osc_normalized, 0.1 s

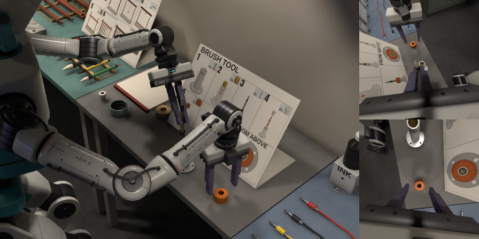R 547 -385 60, 0 0 -100, 100 2 0, 70. L 517 -173 156, 1 -58 -82, -100 -2 0, 10. Camera 51 -1197 1075, 32 71 -63, 91 -41 0

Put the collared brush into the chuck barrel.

[0.000, 0.000, 0.000, 0.000, 0.000, 0.000, -0.09, -0.012, -0.053, 0.000, 0.000, 0.000, 0.000, 1.00]
